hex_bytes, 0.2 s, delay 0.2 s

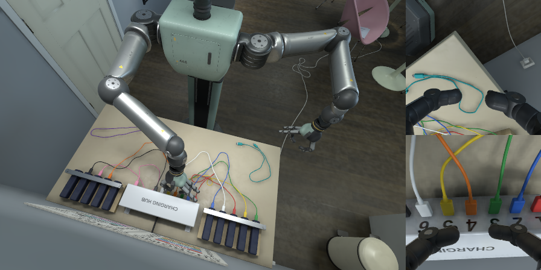R -87 888 163, -8 91 -40, 98 0 -20, 30, tips 0 -24 128, 23 102 130, 0 24 131, -23 99 132. L 507 829 386, -19 97 -15, 59 -1 -81, 25, tips 0 22 129, 23 -103 129, 0 -20 131, -23 -100 131. Base. Camera 966, 4 89 46, 100 -5 0

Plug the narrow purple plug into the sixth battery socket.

99E66B75270B8045C9CD180080080080080D7FA8008008008008107F6800800800800800800CD3800800800800800800800800800800800800800800800
